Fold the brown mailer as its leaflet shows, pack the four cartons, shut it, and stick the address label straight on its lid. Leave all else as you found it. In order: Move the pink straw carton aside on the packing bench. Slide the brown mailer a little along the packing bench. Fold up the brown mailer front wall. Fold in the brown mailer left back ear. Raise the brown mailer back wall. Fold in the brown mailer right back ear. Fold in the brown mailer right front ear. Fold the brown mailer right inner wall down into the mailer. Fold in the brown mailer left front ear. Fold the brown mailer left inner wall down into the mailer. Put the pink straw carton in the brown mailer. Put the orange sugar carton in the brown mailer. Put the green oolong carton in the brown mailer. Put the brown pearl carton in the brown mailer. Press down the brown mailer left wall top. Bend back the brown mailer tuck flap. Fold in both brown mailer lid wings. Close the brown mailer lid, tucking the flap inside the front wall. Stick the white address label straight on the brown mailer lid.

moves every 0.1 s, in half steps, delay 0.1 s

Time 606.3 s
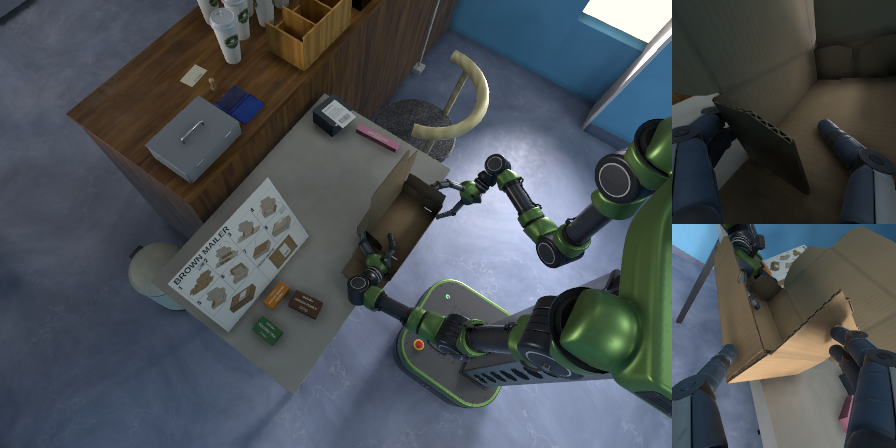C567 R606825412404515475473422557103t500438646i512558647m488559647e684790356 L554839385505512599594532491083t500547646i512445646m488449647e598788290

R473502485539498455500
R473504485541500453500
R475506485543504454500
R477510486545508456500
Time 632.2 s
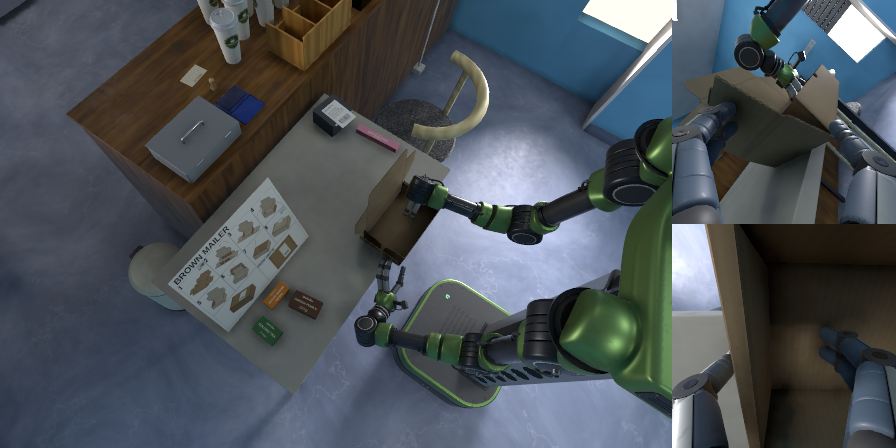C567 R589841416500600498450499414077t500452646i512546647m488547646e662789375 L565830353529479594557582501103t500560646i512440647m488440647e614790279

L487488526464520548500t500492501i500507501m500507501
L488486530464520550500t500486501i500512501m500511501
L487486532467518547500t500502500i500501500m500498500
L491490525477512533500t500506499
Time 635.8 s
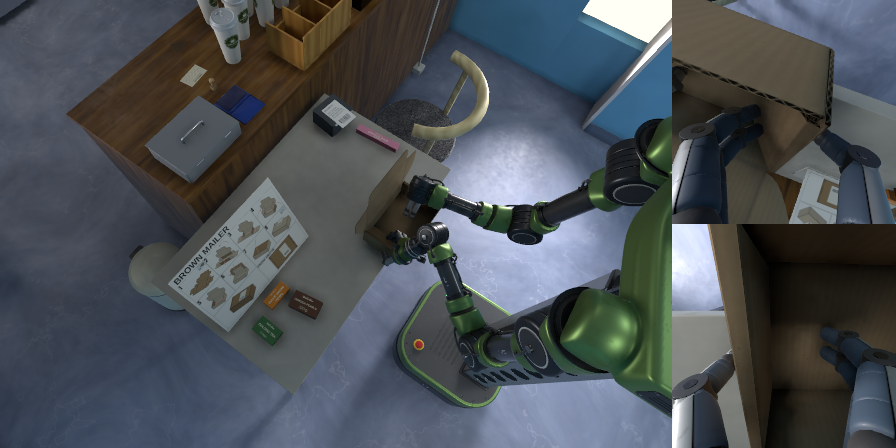C567 R589841416500600498450499414078t500452646i512547647m488547646e662789375 L561835372469585542452524416041t500527645i512467646m488471646e615790283

L493516496483514518500i500505500m500504500
Rm500512501 L491516494476518519500t500497500i500505500m500504500
L491516494473520518500t500497500i500505500m500504500
L493514496478516513500t500496499i500506499m500505499
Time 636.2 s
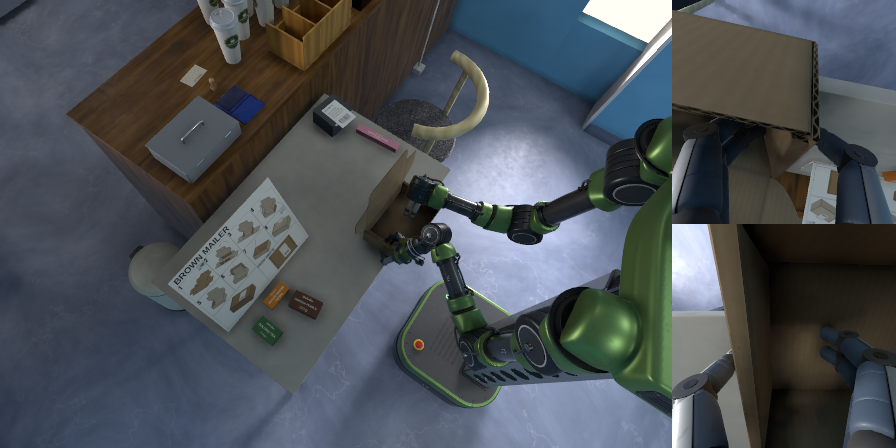C567 R589841416500600498450499414077t500452646i512547647m488547647e661789375 L560837371463586536443509419034t500524644i512471646m488474646e615790283

Lt500495499i500507499m500505499
Lt500495499i500507499m500506499
L499504498t500495499i500508499m500506499
Ri500500499m500511501 Lt500495499i500509499m500507499
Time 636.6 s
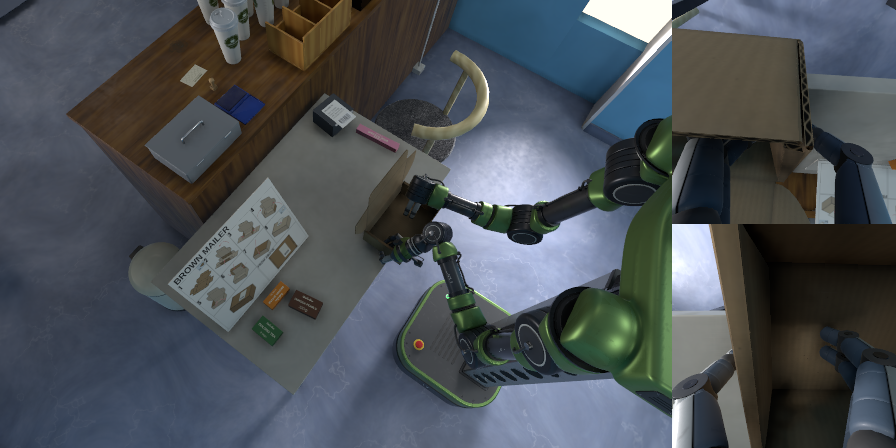C567 R589841416500600498450498414078t500452646i512547647m488548647e662789375 L559838371461586532438501421026t500519644i512473646m488477645e615790284

Ri500499500 Lt500495499i500509499m500507499
Ri500499500 Lt500495498i500510498m500508498
Lt500494498i500511498m500509498
Lt500493498i500512498m500510498
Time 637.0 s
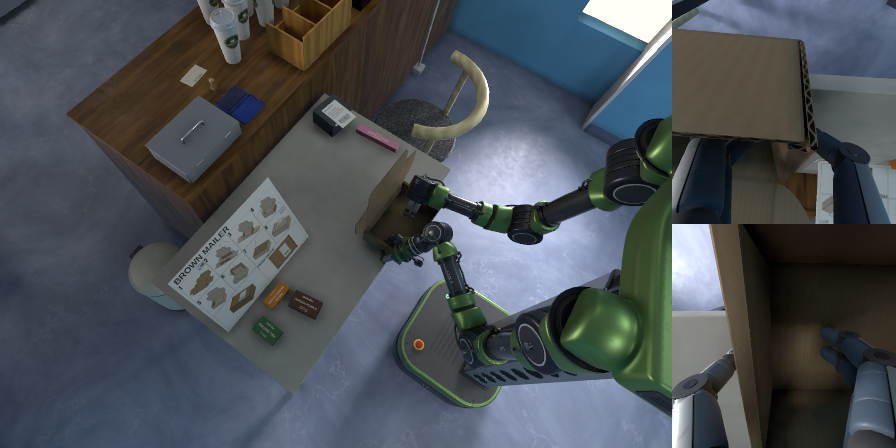C567 R589841416500600498450498414078t500452646i512547647m488548647e662789375 L559838371461586532438501422021t500516643i512475646m488479646e615790284

Lt500492497i500512497
Li500513497m500510497
Rm500510501 Lt500491497m500511497
Lt500490496i500514496
Lm500512496
Lt500489496i500515496m500513496
Lt500488495i500516496
Rm500510501 Li500516495m500514495
Lt500487494i500517495m500515495
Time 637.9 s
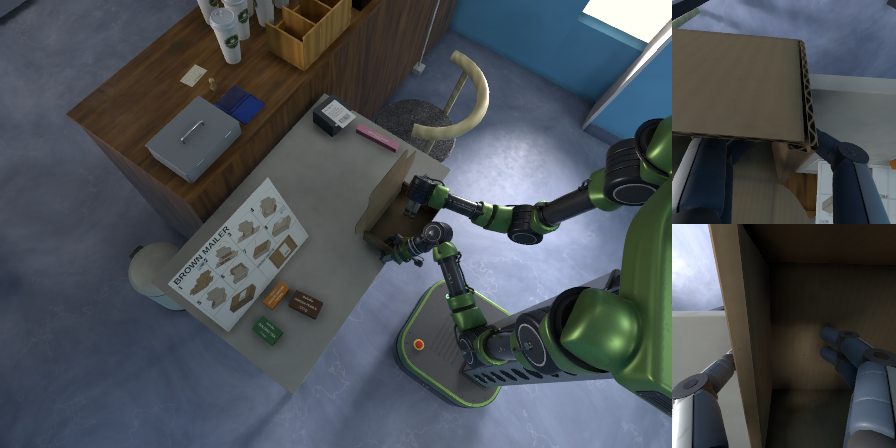C567 R589841416500600498450498414078t500452646i512547647m488548646e662789375 L559837371461586532438501422020t500515643i512476646m488480646e615790284

hold
Lt500485493i500518494m500516494
hold
Rm500509501 Lt500484493i500519494m500517494
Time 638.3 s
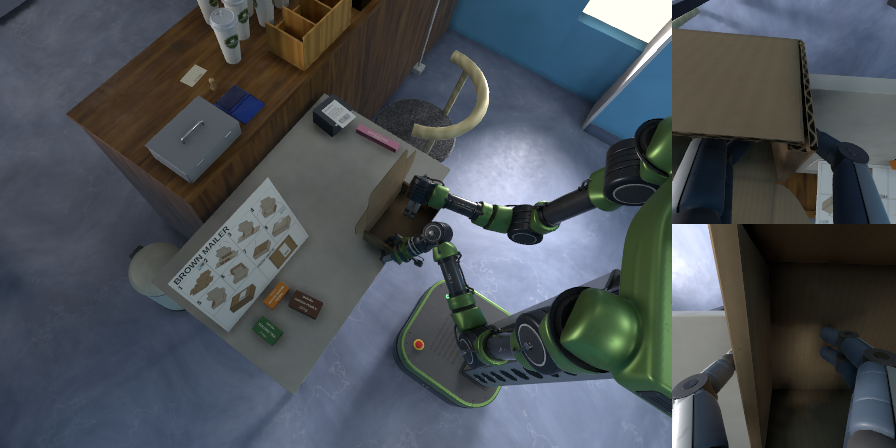C567 R589841416500600498450498414078t500452646i512547646m488548646e662789375 L559838371461586532438501422019t500515643i512476646m488480646e615790284

hold
Lt500483492i500520494m500518494
hold
Lt500482491i500521493m500519493
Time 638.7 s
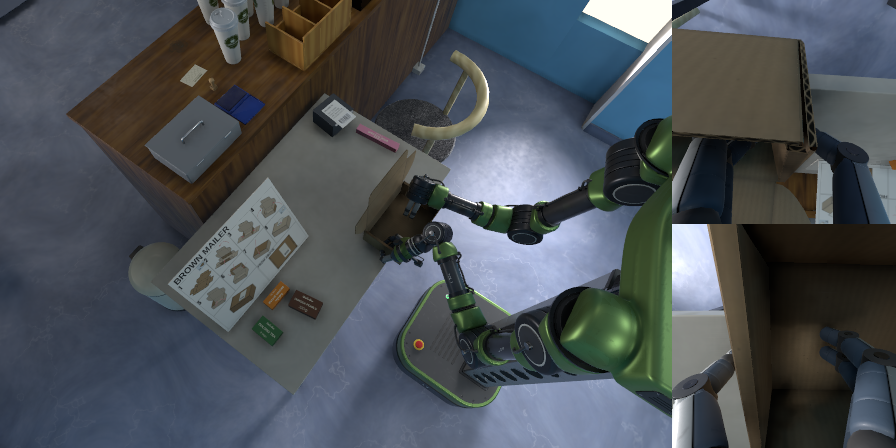C567 R589841416500600498450498414077t500452646i512547646m488547646e662789375 L559838371461586532438501422018t500514643i512477646m488481645e615790284

Lt500479490i500521493m500519493
Li500520493m500519493
Ri500500501 Lt500478489m500519493
Lt500478489i500516494m500518493
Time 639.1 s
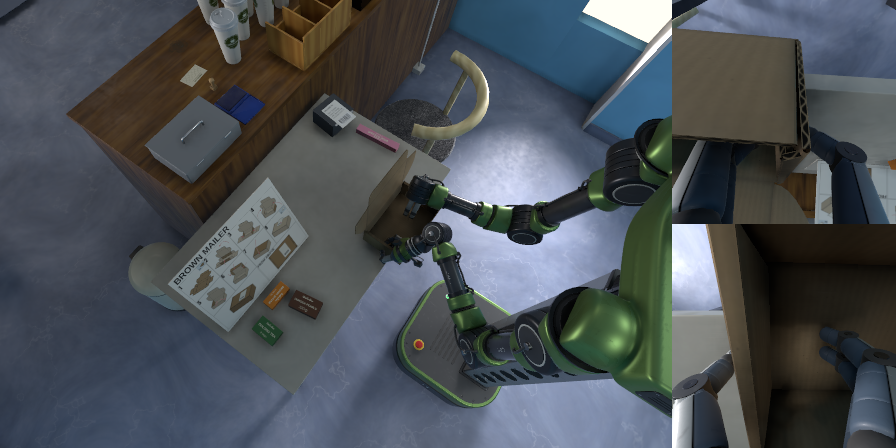C567 R589841416500600498450499414077t500452646i512546646m488547646e662789375 L559838371461586532438501421008t500511642i512485645m488487644e615790284

Ri500501501 Lt500478488i500513495m500517493
Lt500478488i500514495m500518492
Ri500502501 Lt500477487i500515494m500519491
R501522498505500495500t500497500i500505501m500513501 Lt500476486i500516493m500520491
R496514499503494511500m500514501
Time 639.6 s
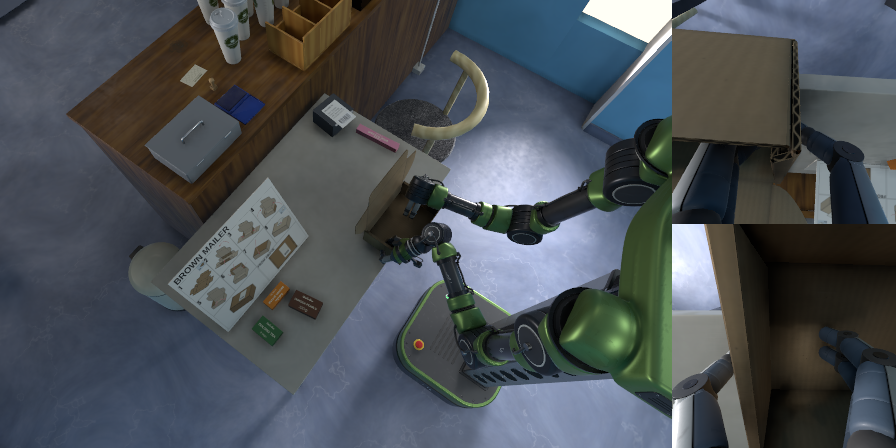C567 R589841416501600498450499413077t500452646i512546647m488547646e662789375 L559838370461586532438500421003t500509642i512489644m488489644e615790284

R494502498501488529500t500496500i500507501m500516501
R494480498496486538500i500508500m500514500
R497456497489488541500i500504499m500499499
R504426499482492537500i500500499m500492499
